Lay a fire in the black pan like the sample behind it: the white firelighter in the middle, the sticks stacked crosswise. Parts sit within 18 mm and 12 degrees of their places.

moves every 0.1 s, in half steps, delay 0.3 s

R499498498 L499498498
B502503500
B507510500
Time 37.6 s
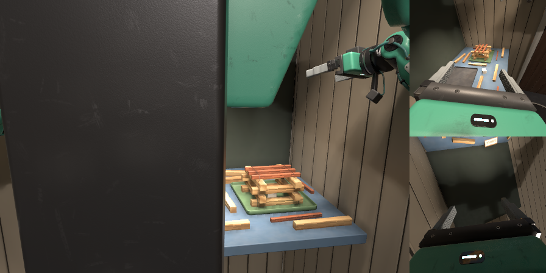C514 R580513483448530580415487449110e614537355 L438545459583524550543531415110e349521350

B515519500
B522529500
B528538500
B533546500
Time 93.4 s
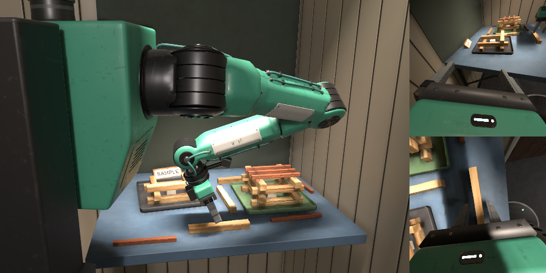C514 R508612467538592511519504402040e574530460 L383596508583524550543531415110e294572399

R511532501
R513536501500502500500
R513528501
R508518500
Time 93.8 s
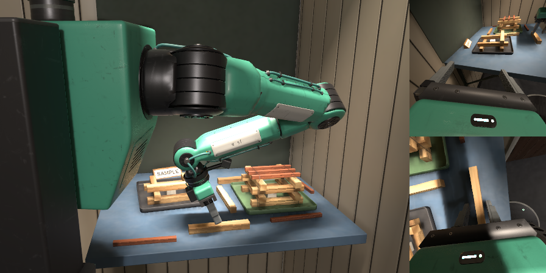C514 R508615467538592510518503402040e574531460 L383596508583524550543531415110e294572399

R506510498
hold
hold
R499500498500500500460
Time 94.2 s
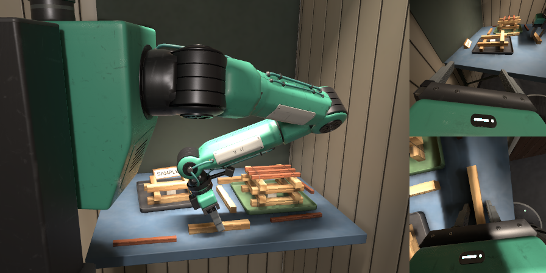C514 R510620468538592510518503402040e575533459 L383596508583524550543531415110e294572398

hold
hold
hold
R500496500
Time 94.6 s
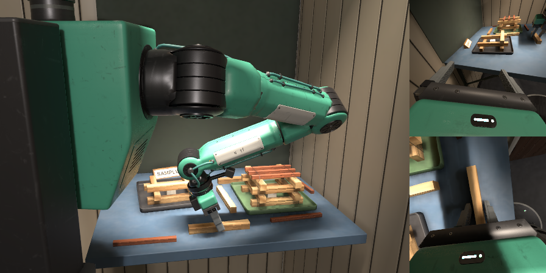C514 R511621468539592510518503402023e575533458 L383596508583524550543531415110e294572398

R499484498
R499470498
R495458505
R488452518
R482460526e488476524
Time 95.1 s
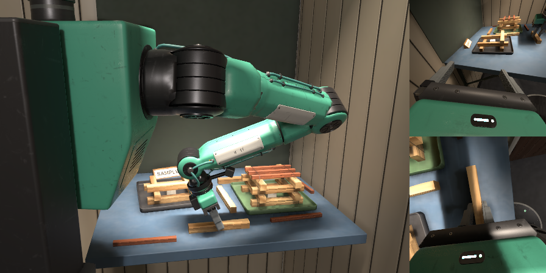C514 R510619468538592510518503402021e575533458 L383596508583524550543531415110e294572399

R483474528502498499500
R489486520
hold
hold
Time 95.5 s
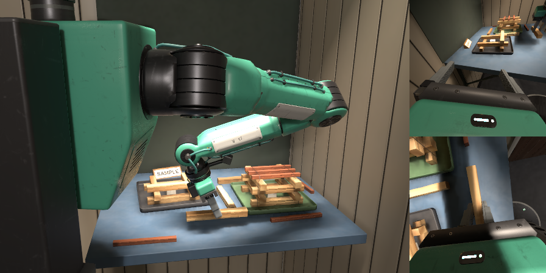C514 R508611471538592510518503402021e574529460 L383596508583524550543531415110e294572398

hold
hold
R499500498
hold
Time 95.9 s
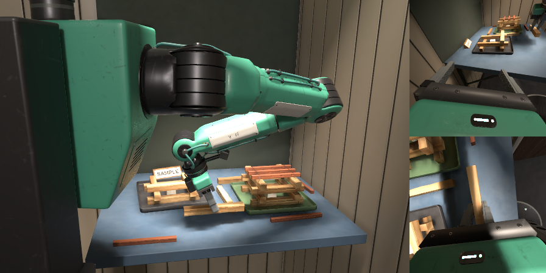C514 R507609474539592511519504402021e573527462 L383596508583524550543531415110e294572398

R501502498
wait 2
R499498498
hold
R492494508
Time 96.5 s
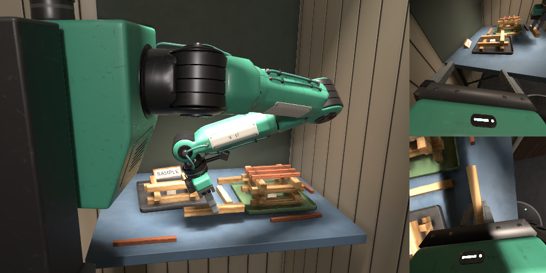C514 R507610473539592511519504402021e573528462 L383596508583524550543531415110e294572398

R483486528
R469476552
R458470574502498501500
R449468587
R446470592502498501500
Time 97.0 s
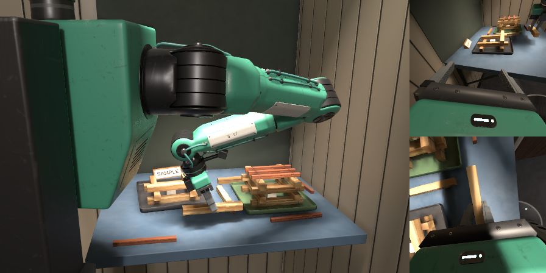C514 R505609476538592511519504402021e572527464 L383596508583524550543531415110e294572398

R445470592502498501500
R445472592504496501500
R445474592e441480549
R445476594
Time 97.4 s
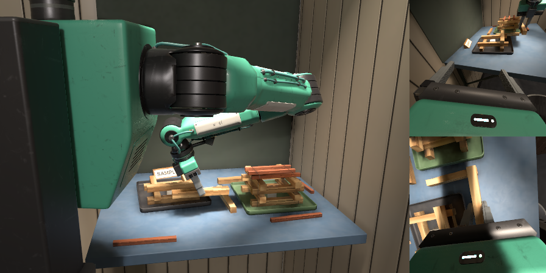C514 R495603493538592512520505402021e563525474 L383596508583524550543531415110e294572398

R445478594502498501500
R445482594504496501500
R446490596504496501500
R445500594
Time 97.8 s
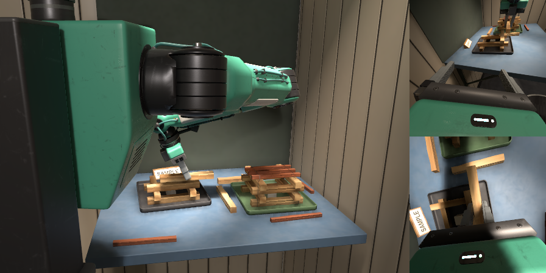C514 R484598513538592514521506403021e550521485 L383596508583524550543531415110e294572398

R451516584502498501500
R460534567504496501500
R477546544
R491550519502498501500
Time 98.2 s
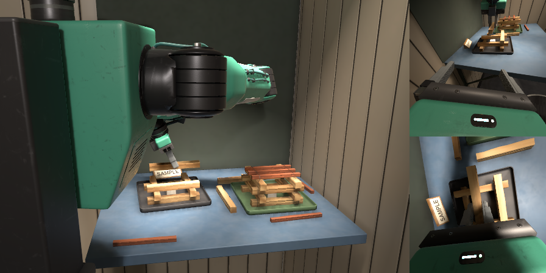C514 R472596533537592516523508403021e536521492 L383596508583524550543531415110e294572398

R501542502
R503528497
R503514497
hold
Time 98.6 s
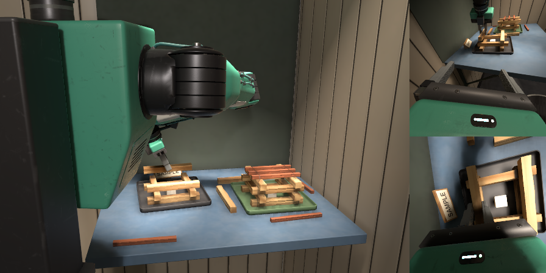C514 R466604543536591518524509403021e526526495 L383596508583524550543531415110e294572398

R501500498
hold
hold
R501498498
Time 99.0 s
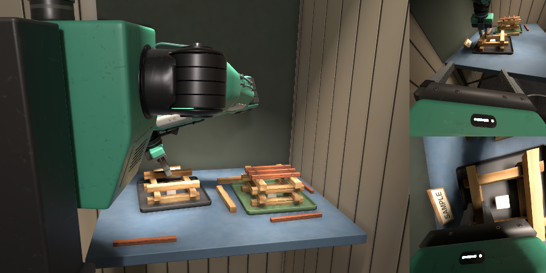C514 R466608543536591518525510404021e526528495 L383596508583524550543531415110e294572398

R501498498500500500519
hold
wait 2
R501494498
R499476496
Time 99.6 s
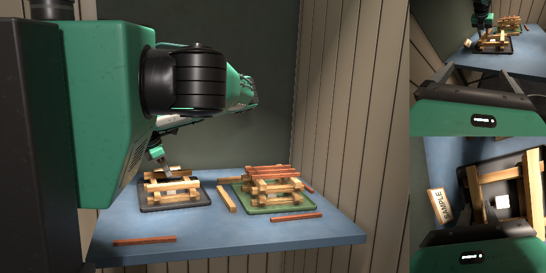C514 R466608543537591518525509404040e526528495 L383596508583524550543531415110e294572398

R501460496
R523456502498502501500
R557466509498502499500
R588480519497502497500
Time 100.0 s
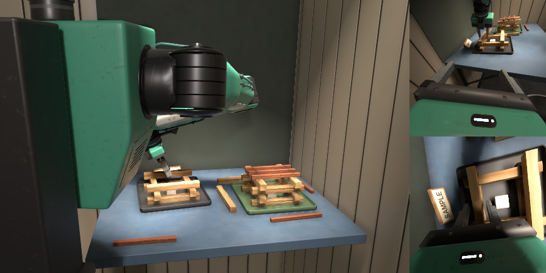C514 R465607543536591518525509404040e526527495 L383596508583524550543531415110e294572398

R608494522497502497500
R615502524496502495500
R613506525496504495500
R611508525496504495500
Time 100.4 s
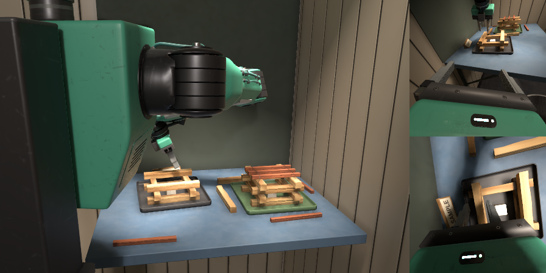C514 R475600545538591517524508403040e533522493 L383596508583524550543531415110e294572398

R613510525497502497500
R613514525497502497500
R612522523497502497500
R601530522496502495500
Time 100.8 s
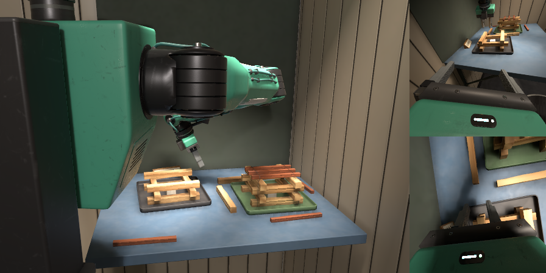C514 R498601551541590513522504402040e545521488 L383596508583524550543531415110e294572398

R590536517496502495500
R566538513497502497500
R546536508
R523522502
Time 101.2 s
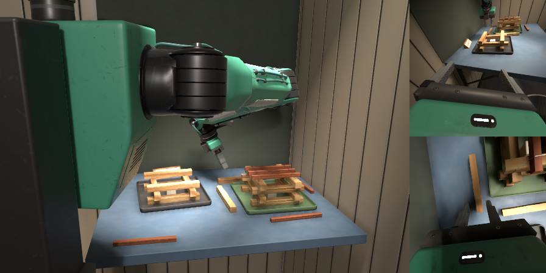C514 R521606556543590510520501402040e552522483 L383596508583524550543531415110e294572398

hold
hold
hold
hold
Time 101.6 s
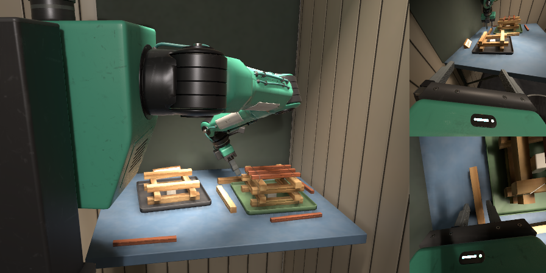C514 R531613559544589508519499402040e553526482 L383596508583524550543531415110e294572398

hold
hold
R500496500
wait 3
R510514497499502498500
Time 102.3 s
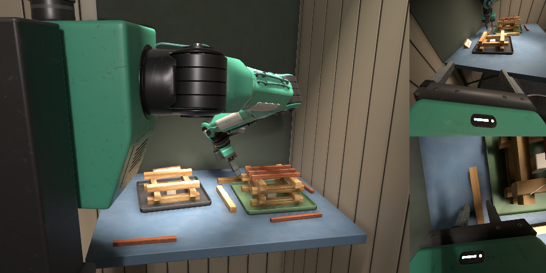C514 R531613559545589508519499402040e553526482 L383596508583524550543531415110e294572398

R516528500
R519532501
R515526502
R512518499
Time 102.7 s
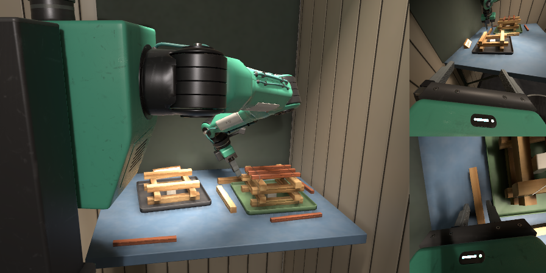C514 R532615559545589508519499402040e553526482 L383596508583524550543531415110e294572398

R508510498
hold
hold
R499498498500500500460
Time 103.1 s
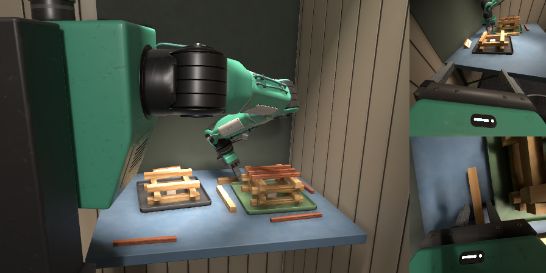C514 R535620559545589508519499402040e552529482 L383596508583524550543531415110e294572398

hold
hold
hold
R502494499
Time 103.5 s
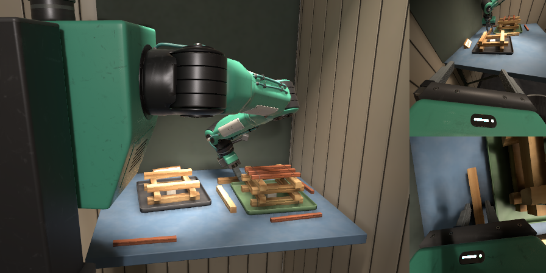C514 R535620559545589508519499402024e552530482 L383596508583524550543531415110e294572398

R502478499
R499458498500496500500
R488444495500484500500
R476444490500474500500
R472454487500474500500
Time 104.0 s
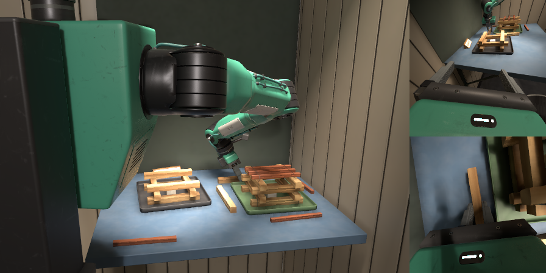C514 R535619560545589508519499402021e552529482 L383596508583524550543531415110e294572398

R471470485500478500500
R481484491500486500500
hold
hold
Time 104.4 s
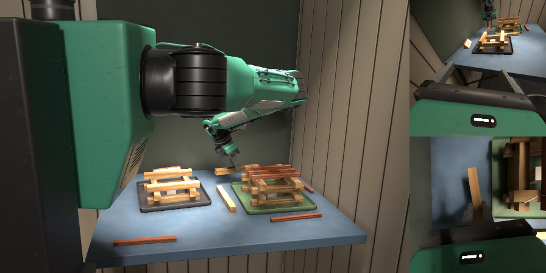C514 R531609558544589514533499406021e557522480 L383596508583524550543531415110e294572398

hold
R486492494500492500500
R471484485500482500500
R455478479500474500500
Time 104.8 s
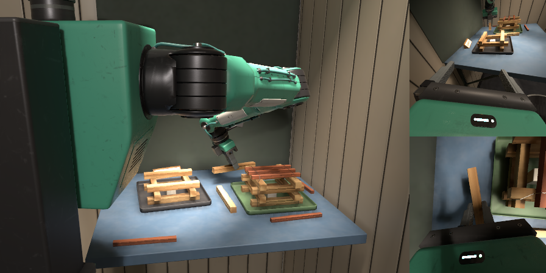C514 R529607557543589517539499408021e558521479 L383596508583524550543531415110e294572398

R443476474500468500500e504480499
R434478473500464500500e501478502
R434480471500464500500
R432482471499464502500
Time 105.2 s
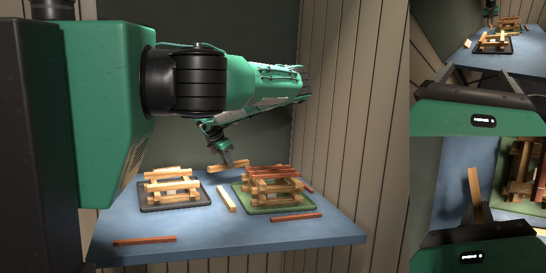C514 R522604554540589523551499414021e559519479 L383596508583524550543531415110e294572398

R432482471499462502500
R431486469500462500500
R431488467500464500500
R429488470500464500500
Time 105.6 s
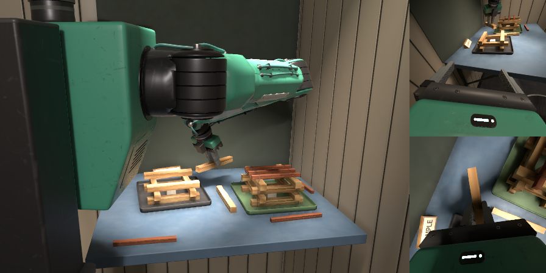C514 R508600549532589532572499431021e559516479 L383596508583524550543531415110e293573398

R429488470500462500500
R429490470501462502500
R429490468501462502500
R431490467500464500500
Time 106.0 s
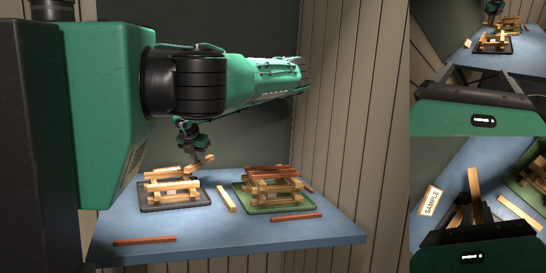C514 R493598543523589540588499452021e558514480 L383596508583524550543531415110e293573398

R431490467500464500500
R429492468498462501500
R429494468498462501500
R428498466501462502500e472494518
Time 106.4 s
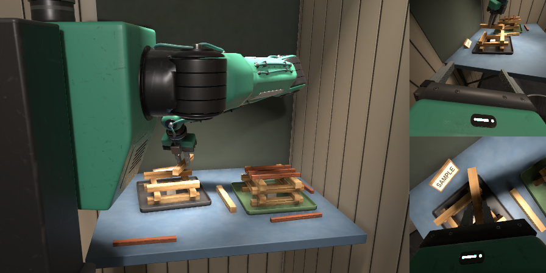C514 R479596536512589544597499477021e555513482 L383596508583524550543531415110e293573398

R431502467501464502500
R438508470501466502500
R451516474500472500500
R470526483500480500500
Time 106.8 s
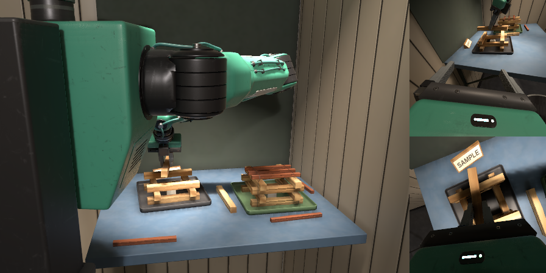C514 R464595530499589545600499505021e550512486 L383596508583524550543531415110e294572398

R490534492500488500500
R499528498500494500500
R501518498
hold
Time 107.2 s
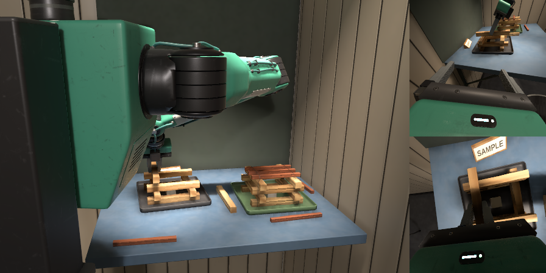C514 R455600526491589544597499523021e545514488 L383596508583524550543531415110e294572398

hold
hold
hold
R501500498498500501519
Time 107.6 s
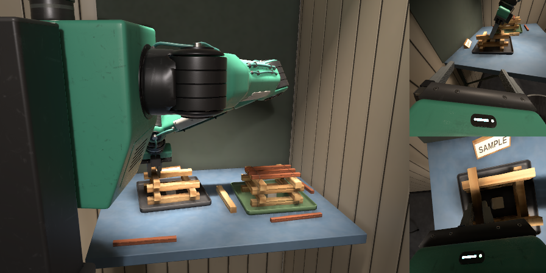C514 R455603526490589544597499524021e544517489 L383596508583524550543531415110e294572398

hold
hold
hold
R503494497
R504478493
